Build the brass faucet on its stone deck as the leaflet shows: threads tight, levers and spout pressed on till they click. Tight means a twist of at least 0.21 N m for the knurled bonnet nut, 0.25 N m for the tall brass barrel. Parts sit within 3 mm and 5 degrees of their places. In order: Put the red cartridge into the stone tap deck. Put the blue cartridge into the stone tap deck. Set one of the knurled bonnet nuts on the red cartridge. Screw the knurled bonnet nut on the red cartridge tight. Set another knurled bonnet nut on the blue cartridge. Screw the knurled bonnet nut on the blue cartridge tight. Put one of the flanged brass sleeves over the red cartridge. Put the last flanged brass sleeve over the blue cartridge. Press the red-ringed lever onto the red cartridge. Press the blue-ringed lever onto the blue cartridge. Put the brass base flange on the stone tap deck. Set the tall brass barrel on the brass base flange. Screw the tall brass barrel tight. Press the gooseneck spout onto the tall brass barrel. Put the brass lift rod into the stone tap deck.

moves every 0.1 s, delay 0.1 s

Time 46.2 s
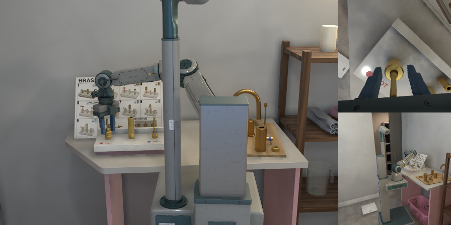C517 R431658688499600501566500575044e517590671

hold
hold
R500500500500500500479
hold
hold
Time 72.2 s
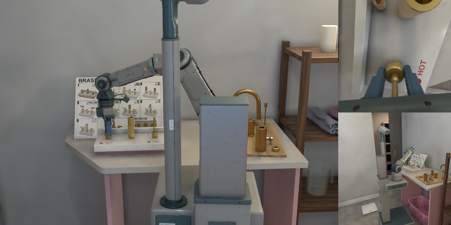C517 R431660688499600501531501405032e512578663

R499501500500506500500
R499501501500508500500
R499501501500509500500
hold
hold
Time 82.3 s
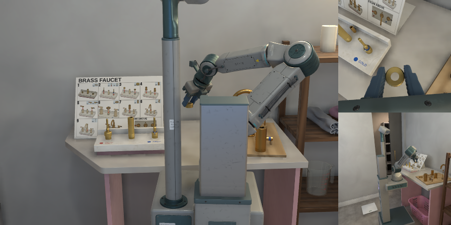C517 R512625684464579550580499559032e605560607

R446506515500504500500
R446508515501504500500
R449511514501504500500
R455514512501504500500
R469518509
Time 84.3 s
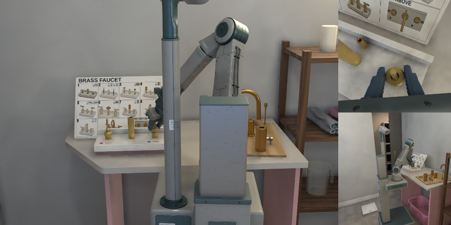C517 R480655693467578554585500552032e556548634

hold
hold
R500500500500500501514
hold
R500500500500500500500
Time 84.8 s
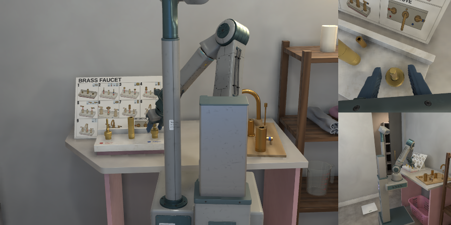C517 R480655693467578554585500552046e557548635

hold
hold
hold
R502501499495500496503
R502500499490501494500e481491488
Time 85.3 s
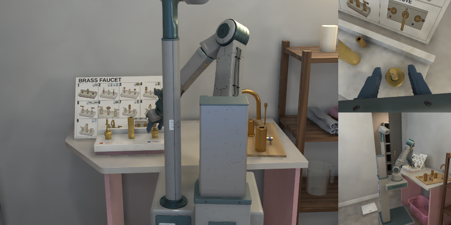C517 R481656693469580551585499552049e554547634

R499497500488501493500
R500498499486500492500
R501499498484499491500
R501499497483499491500
R501498497483500491500
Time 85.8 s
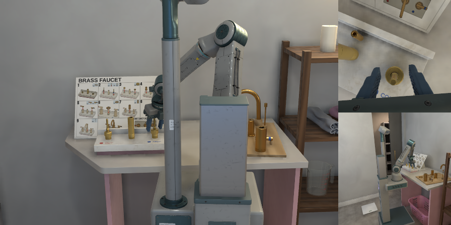C517 R481655692482594529585500552049e557552641

R501498497484500491500e505523530
R501497497484500490500
R501497497484500490500
R501497498487500492500
R501499499493500496500
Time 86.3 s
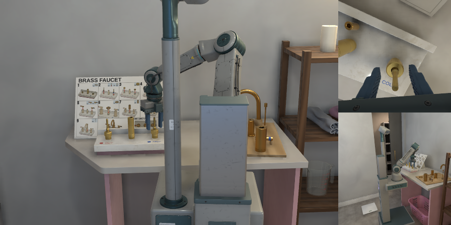C517 R481653690499600502585500552049e556562654

hold
hold
hold
R500506500501500501495
R500512500
R500512500501500500500
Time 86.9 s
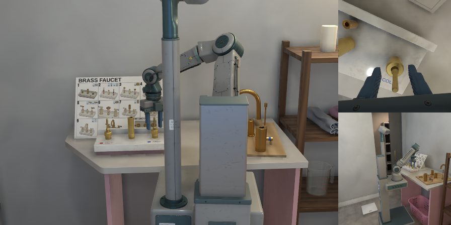C517 R481655690500600501585500552044e555564656

R499509500
R500505499
hold
hold
R500500500500500500479
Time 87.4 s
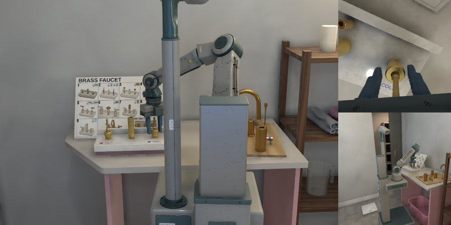C517 R481658690500600501585500552044e555564656

hold
hold
hold
R499500500500502501500
R500500500500514501500
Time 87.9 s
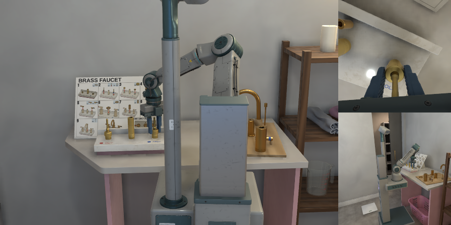C517 R481658690500600501586500551032e555564656

R500500500500527500500
R500500500500539500500
R500500500500546501500
R500500500500549501500
R500500500500549500500
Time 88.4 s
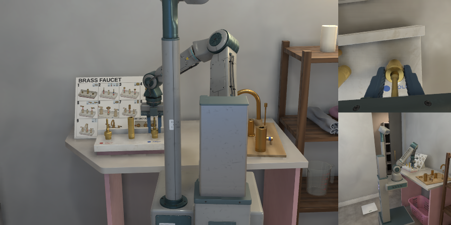C517 R481658690500600501599501483032e549558651

R500500500500549500500e487491490
R500500500500549501500
R500500500500550501500
R500500500500550501500
R500500500500549501500e494497496
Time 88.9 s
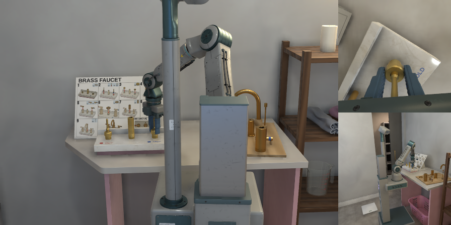C517 R481658690500600501547501412032e541553645

R500500500500547500500
R500500500500537500500
R500500500500525500500
R500500500500513500500
hold
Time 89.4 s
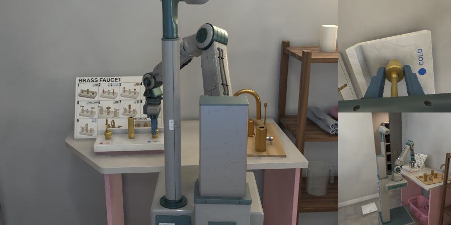C517 R481658690500600501491501400032e539552643

hold
R500500500500500500512
hold
hold
hold
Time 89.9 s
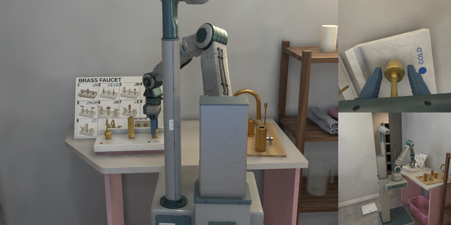C517 R481658690500600501490501400044e539552643

R500500500500498500500
R500500500500486500500
R500500500500472500500
R500500500500459500500
R500500500500451500500
R500500500500448500500e518510513
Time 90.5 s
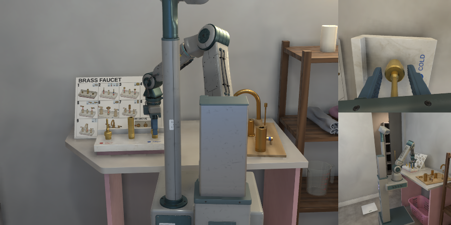C517 R481659690500600501536501407044e543554646

R500500500500447500500
R500500500500447500500
R500500500501447500500
R500500500501447500500
R501500500500447500500
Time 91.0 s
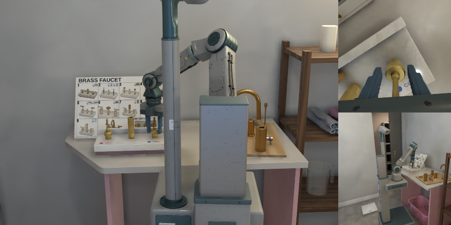C517 R481658690499600502597501477044e551560653

R500500500500447500500e517519515
R500500500500447500500
R500500500500447499500
R500500500500447499500
R500500500500447500500
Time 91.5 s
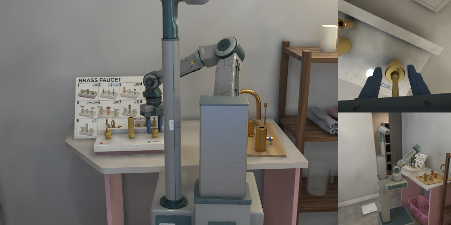C517 R481658690500600501573499568044e559570661

R501500500500447500500
R500500500500447500500e512521513
R499500500500447500500
R500500500500447500500
R500500499500447499500
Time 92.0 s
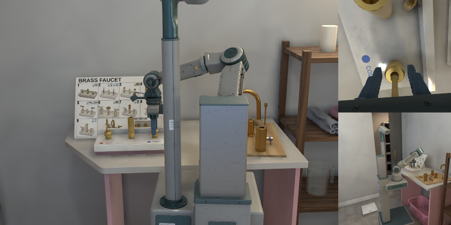C517 R481658691499600501484499599044e564580667

R500500500500447499500e507521511
R500500500500447500500
R500500500500447500500
R500500500501447499500
R500500500501447499500e503520508
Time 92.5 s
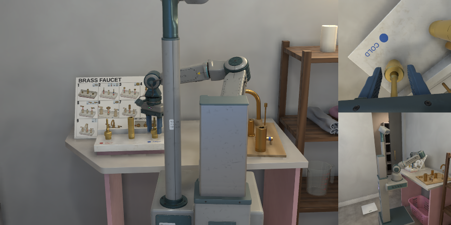C517 R481658690499600501409499542044e567590672

R500500500500447500500
R501500500500447500500
R500500500500449499500
R500500499500460499500e500513505
R500501500500473499500
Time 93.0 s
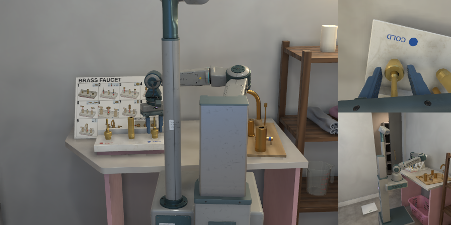C517 R481658690499600501413500451044e568599675

R500500500500487500500
R500499500500496500500
R500500500
R500500500500500500478
hold
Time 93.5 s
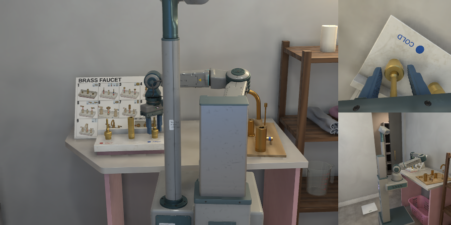C517 R481659690499600501423500436043e568600676

hold
hold
R500500500500503500500
R500500500500514500500
R500500500500528500500
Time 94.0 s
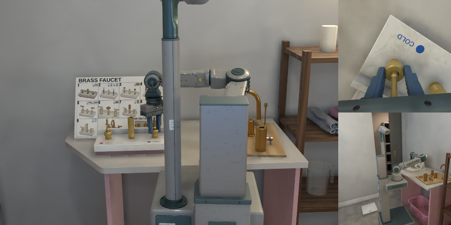C517 R481659690500600501418500443032e568599675

R500500499500542500500e499489496
R500500499500551501500
R499500499500555501500
R499500499500556501500e497482493
R499500499500556501500
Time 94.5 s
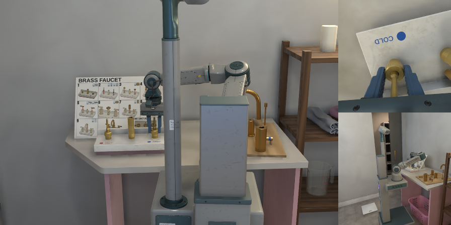C517 R481659691500600502404500530032e567591672

R499500499500556501500
R499500499500556501500e496482492
R499500499500556501500
R499500500500556501500
R498500500500556501500
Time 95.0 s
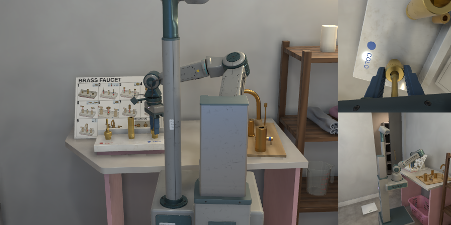C517 R482659690500600501476499597032e564580667

R498501500501556501500e493481489
R498501500501556501500
R499501500500556501500
R499501500500556501500
R499501500501556501500
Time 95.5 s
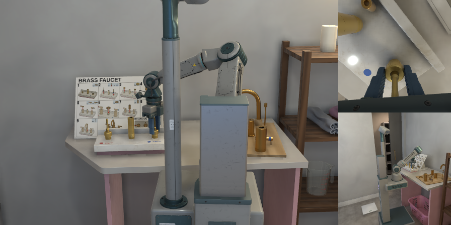C517 R481659690500600501571500570032e559570661

R499501501500556500500e486482487
R499501501500556500500
R499501501500556500500
R499501501500556501500
R499501501500556501500e485486487
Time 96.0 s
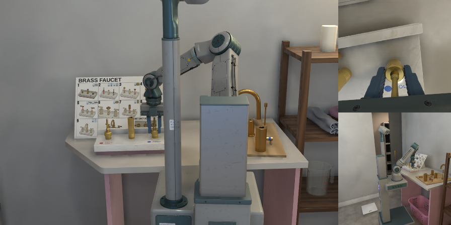C517 R481659690500600501597501475032e551560653

R500501501500556500500
R500501501500556500500
R500501501500556500500
R500501501500556500500
R500501500500556500500
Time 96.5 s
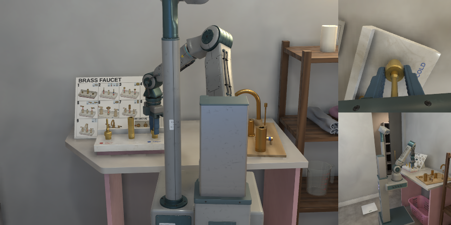C517 R481659690500600501528501404032e542554646

R500501500500553500500e488494490
R500501500500541500500
R500501500500527500500
R501501500500513500500
hold
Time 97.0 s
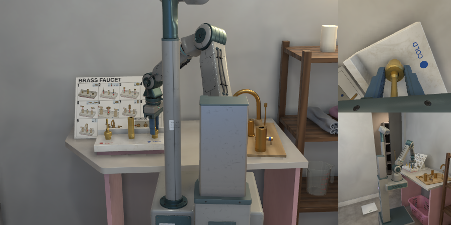C517 R481659690500600501465501406032e537552642

hold
R501501500500500500512
hold
hold
hold
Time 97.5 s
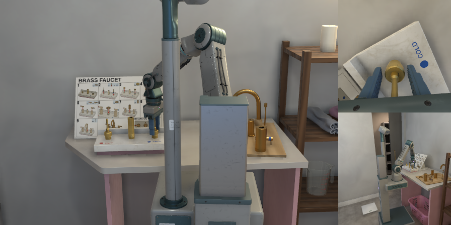C517 R481659690500600501465501407044e537552642

R500500500501497500500
R500500500501486500500
R500499500500472500500
R500500500500458500500
R500500500500449500500
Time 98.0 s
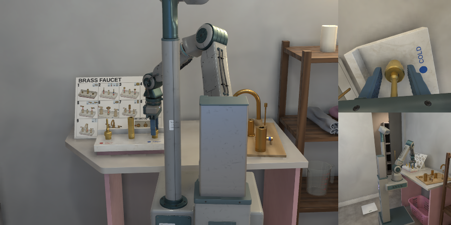C517 R481659690499600501502501400044e540553644

R500500500500446500500
R500500500500445499500
R500500500500444499500e518512515
R500500500500444500500
R500500500500445500500
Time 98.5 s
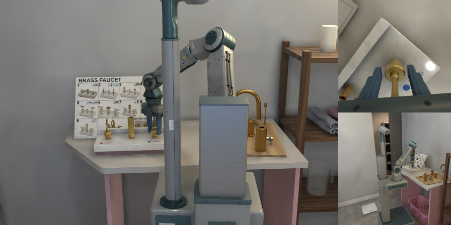C517 R481659690500600501586501449044e549558651

R500500500500445500500
R500500500500444500500
R500500500500444500500
R500500499500445500500e516519515
R500500500501445500500
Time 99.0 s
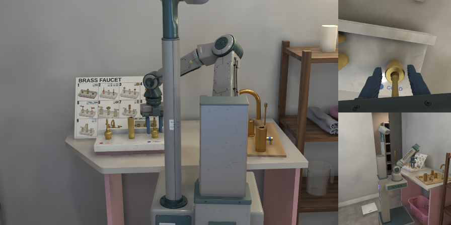C517 R481659690500600501588500547044e557567659

R500500500501444500500
R500500500500444500500
R499500500500445499500e511523514
R500500500500445499500
R500500500500444499500
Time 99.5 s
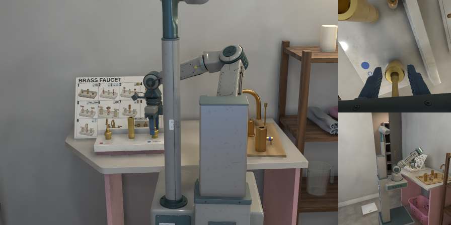C517 R481659690500600502506498600044e563578666

R500500500500444500500
R500500500500445500500
R500500500500445499500e507522511
R500500500500444499500
R500501500500444500500
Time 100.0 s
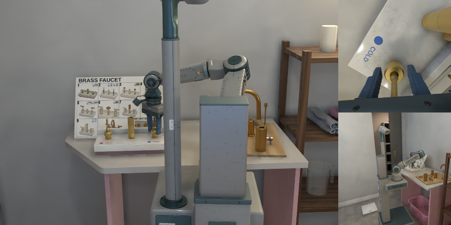C517 R481659690500600501418499557044e567589671

R500500500500444500500
R500500500500445499500e503519507
R500500500500445499500
R500500500500447499500
R500499500501458500500e501513505
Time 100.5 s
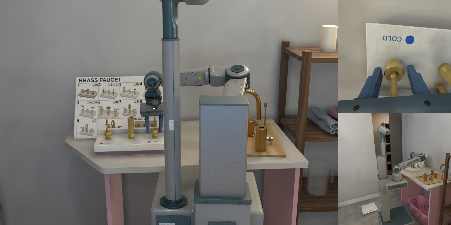C517 R481659690500600501408500461044e568598675

R500500499500473500500
R500501500500487500500
R500500500
hold
R500500500500500500479
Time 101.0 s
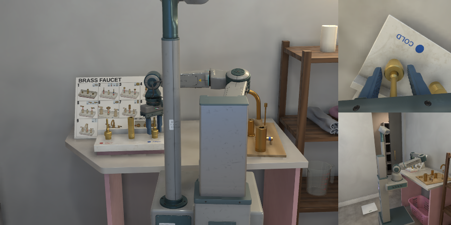C517 R481659690499600501421500439044e568601676

R500500500
hold
hold
R500500499500503500500
R500500499500514500500
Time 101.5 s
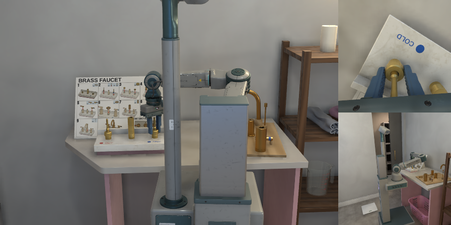C517 R481659691499600501420500440032e568600676

R500500499500528500500
R500500499500542500500e499489496
R500500499500551501500
R500500499500555501500
R499500499499556501500e497484494
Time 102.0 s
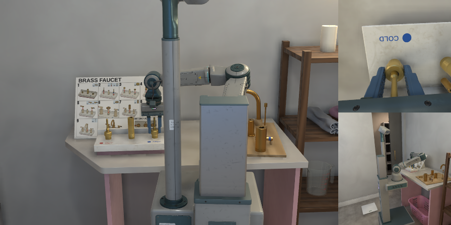C517 R481659691500600502401500511032e568593673

R499500499499557501500
R499500499500557501500
R499500499500556501500e495481491
R499500499500556501500
R498500499500556501500
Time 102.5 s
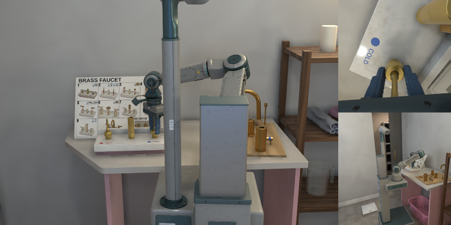C517 R482659690500600501459499591032e565583669

R498500500500556501500e493480490
R498500500500556501500
R498500500500556501500
R498501500501556501500e489481488
R498501500501556501500
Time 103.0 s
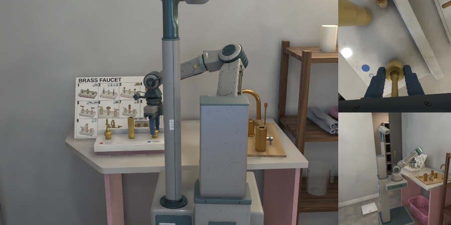C517 R482659690500600501557499582032e560572662

R498501501500556500500
R499501501500556500500
R499501501500556500500
R499501501500556501500e485484487
R499501501500556501500
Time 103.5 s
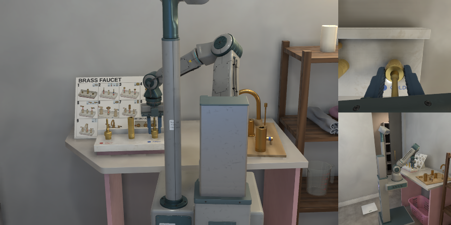C517 R481659690500600501600500493032e553562655

R499501501501556500500
R500501501501556500500
R500501501500556500500
R500501501500556501500e486490489
R500501501500556501500
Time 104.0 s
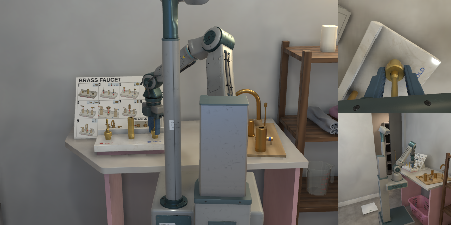C517 R481659690500600501545501411032e544555647

R500501501500556500500
R501501500500554500500
R501501500500541500500
R501501500500526500500
R501501500500513500500
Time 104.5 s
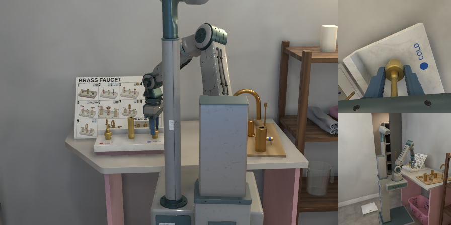C517 R481659690499600501466501406032e537551642

hold
hold
R501501500500500500512
hold
hold
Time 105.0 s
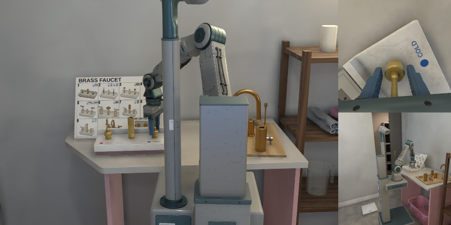C517 R481659690499600501462501408044e537551642

hold
R500500500500497500500
R500500500500486500500
R500500500500472500500
R500499500500458499500
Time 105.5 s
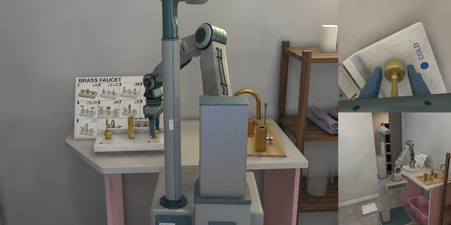C517 R481659690499600501482501402044e539552643

R500499500500449499500e516508512
R500500500500445500500
R500501500500445500500
R500500499500444500500
R500500500500444500500
